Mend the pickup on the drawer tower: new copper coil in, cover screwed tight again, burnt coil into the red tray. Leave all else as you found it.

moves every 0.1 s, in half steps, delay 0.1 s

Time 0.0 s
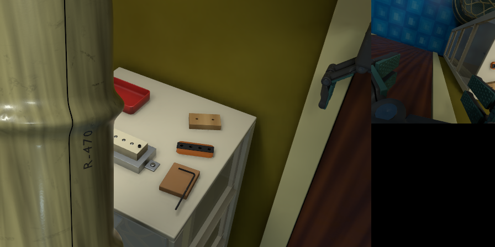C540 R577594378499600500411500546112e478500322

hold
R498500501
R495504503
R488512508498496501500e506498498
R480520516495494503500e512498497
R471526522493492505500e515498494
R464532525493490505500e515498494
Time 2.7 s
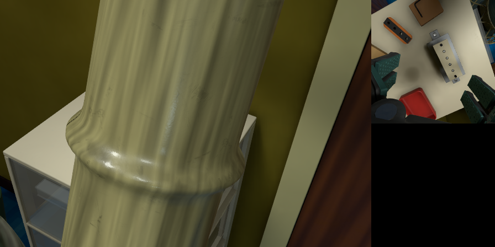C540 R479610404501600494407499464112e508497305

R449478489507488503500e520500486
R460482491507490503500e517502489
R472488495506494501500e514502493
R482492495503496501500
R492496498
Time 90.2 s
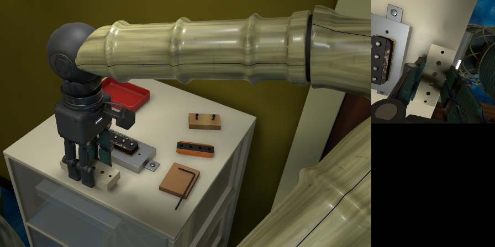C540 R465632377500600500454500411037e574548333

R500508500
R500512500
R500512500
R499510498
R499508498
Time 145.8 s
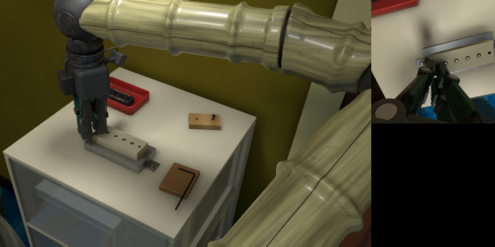C540 R462627401500600500533500406006e568555347

R500504514500618500500e471442479
R505504514499620498500e467440477
R508504512499620498500e466438472
R511504509499620498500e465438470
R515504507499620498500e461436468
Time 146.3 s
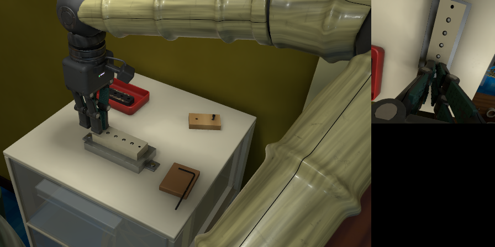C540 R463627405500600500433500426006e560540341

R515504504499622498500e458436463
R514504500499620498500e452436462
R515504497499620498500e448434460
R514504493499620498500e441434460
R513502491499622498500e435434458
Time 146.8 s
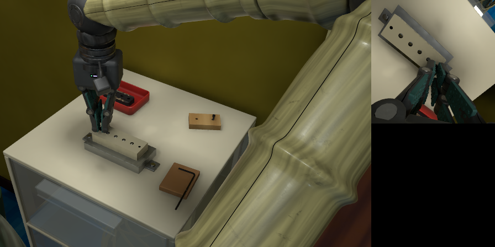C540 R467627406500600500403500525006e548523330

R511502488499622498500e426432456
R507502485499620498500e416432456
R504502485499618498500e410438457
R501502487500598500500e422450464
R500502493500554500500
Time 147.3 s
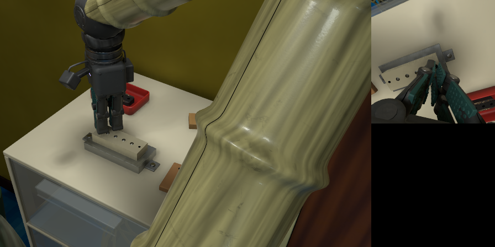C540 R470628403500600500476500597006e528507319

hold
R497502499
hold
R497502499500502500510
R497500499498502501507
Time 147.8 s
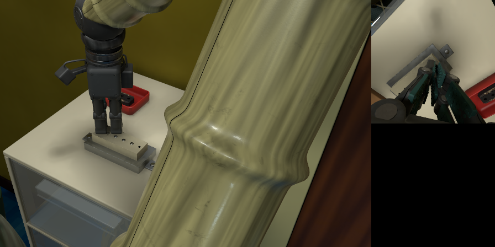C540 R470628402500600500490500599006e526506318

R497500502498480501500
R497500509500434500500e554534526
R495502513500396500500e580554540
R493502515500384500500e582564546
R488502511498384501500e576566547
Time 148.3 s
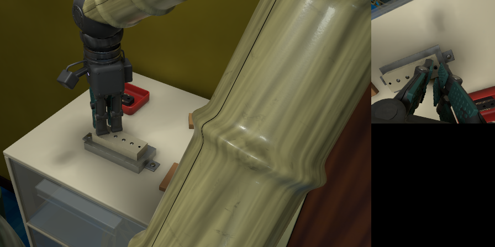C540 R469627404500600499440501580013e540515325

R486502507498382501500e568566546
R485502506499382503500e559566544
R485502503501384502500e554566543
R484502499501384502500e547564540
R485502496498384501500e540562538
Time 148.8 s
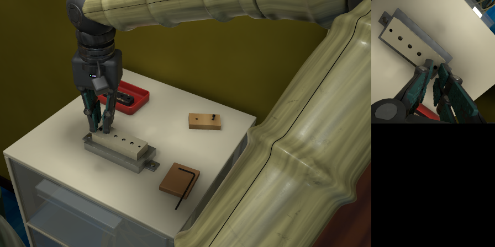C540 R465627406501600500401500484013e556533337

R485502493498382501500e537564536
R489502491501382502500e536562531
R491502487499384503500e535560530
R493504486498384501500e532560529
R495504486498386501500e529560524
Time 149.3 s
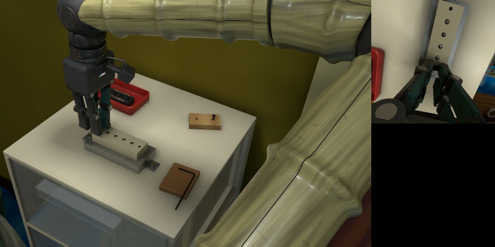C540 R462627403500600499469499405013e565549345

R499504484498386501500e529560521
R501504484499386503500e530560518
R505504487499386503500e529560517
R507504488498390501500e525558515
R509504489498390501500e522558514
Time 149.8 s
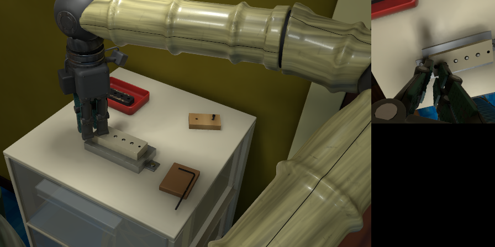C540 R463627399500600500567500426013e572564350

R510504493498394501500e522556514
R512504497498394501500e519556514
R513504501498394501500e518556512
R512506504498392501500e515554511
R512506507498394501487e512552514
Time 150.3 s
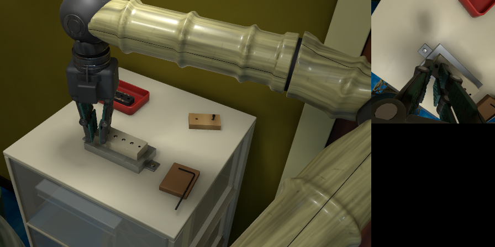C540 R466627398501600500599499516013e577578352

R506506505498420501500e508542512
R502506503498462501500
R497506499
hold
R493506497497528499500
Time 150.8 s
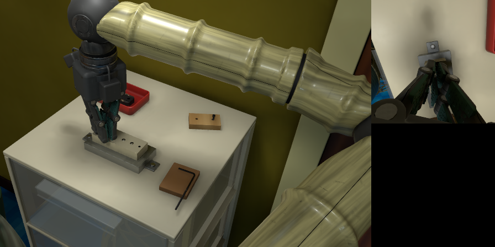C540 R468627399500600500581500559006e579584354

R488506496497572499500e492468496
R485506496499600498500e488458493
R483506497499608498500e485454493
R483506500500608500500e483450490
R483506504500608500500e480446489
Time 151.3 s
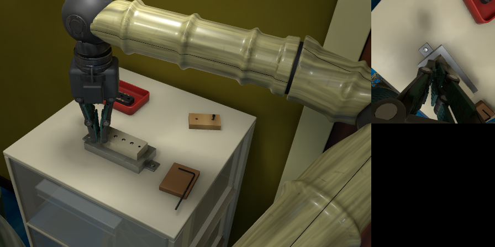C540 R466627398501600500600499490006e576573351

R485506506499610498500e479446490
R487506509497614499500e476446490
R488506511500614500500e477446487
R492506513500614500500e477446487
R495506513500614500500e474444484
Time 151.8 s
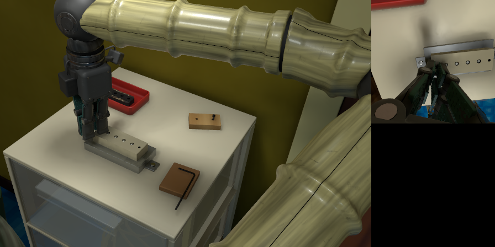C540 R462627400501600500545500411006e570558348

R497506514500614500500e473444482
R502506513499614498500e471444479
R505506514499616498500e470442477
R508506512499620498500e468440474
R511506509499622498500e465438470
